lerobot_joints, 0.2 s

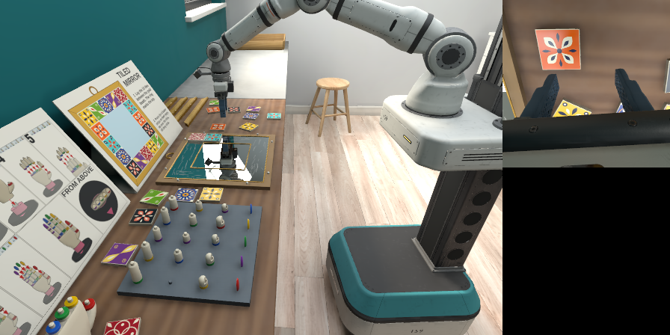R joints 23 64 60 0 57 -21, 708 -270 60, -1 0 -100, -2 -100 0, 66. Torso joints 505. Base. Camera 608 867 502, 0 -85 -53, -100 2 -3
{"j1.pos": 22.6, "j2.pos": 63.8, "j3.pos": 59.9, "j4.pos": 0.1, "j5.pos": 56.8, "j6.pos": -21.4, "grip.pos": 60, "t1.pos": 504.9, "forward.pos": 0.0, "left.pos": 0.0, "turn_left.pos": 0.0}

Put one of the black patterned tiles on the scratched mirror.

{"j1.pos": 26.8, "j2.pos": 65.7, "j3.pos": 55.8, "j4.pos": -0.1, "j5.pos": 58.7, "j6.pos": -27.1, "grip.pos": 60, "t1.pos": 504.9, "forward.pos": 0.0, "left.pos": 0.0, "turn_left.pos": 0.0}
